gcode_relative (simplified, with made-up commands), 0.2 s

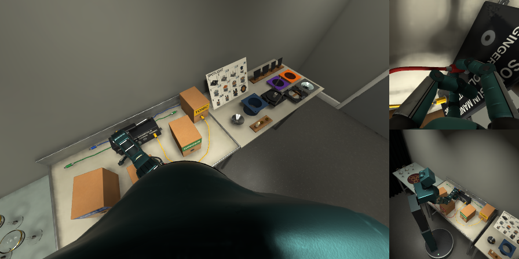R 502 288 903, 47 12 -88, 85 22 48, 23, tips 0 30 107, 11 6 151, -16 9 153. Base. Camera 95 -14 1706, 50 -10 -86, -20 -98 0

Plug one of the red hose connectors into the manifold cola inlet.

G91 G1 X2.2 Y0.5 Z0.0 A0.0 B0.0 C0.0 S8.4
